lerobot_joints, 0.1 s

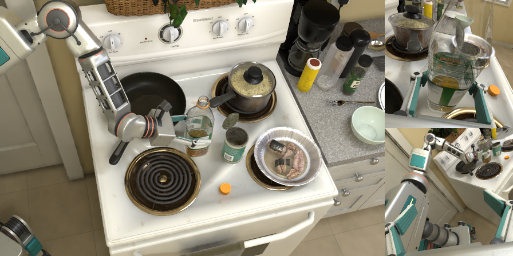R joints 87 40 -46 93 -71 99 -49, 454 -96 1354, -28 88 -39, 94 15 -32, 144. L joints -46 132 5 103 44 -66 -27, 642 671 1018, 64 64 -42, 71 -70 0, 75. Torso joints 314. Camera 923 -36 2185, -22 50 -84, 86 50 7
{"right_j1.pos": 86.8, "right_j2.pos": 39.8, "right_j3.pos": -46.0, "right_j4.pos": 93.0, "right_j5.pos": -71.4, "right_j6.pos": 99.4, "right_j7.pos": -48.6, "right_grip.pos": 100, "left_j1.pos": -46.3, "left_j2.pos": 132.0, "left_j3.pos": 5.3, "left_j4.pos": 103.2, "left_j5.pos": 44.1, "left_j6.pos": -65.8, "left_j7.pos": -27.4, "left_grip.pos": 52, "t1.pos": 314.0}

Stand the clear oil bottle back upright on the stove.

{"right_j1.pos": 86.8, "right_j2.pos": 39.8, "right_j3.pos": -46.0, "right_j4.pos": 93.0, "right_j5.pos": -71.4, "right_j6.pos": 99.4, "right_j7.pos": -48.6, "right_grip.pos": 100, "left_j1.pos": -46.5, "left_j2.pos": 132.3, "left_j3.pos": 5.3, "left_j4.pos": 103.0, "left_j5.pos": 44.5, "left_j6.pos": -65.7, "left_j7.pos": -27.7, "left_grip.pos": 80, "t1.pos": 314.0}
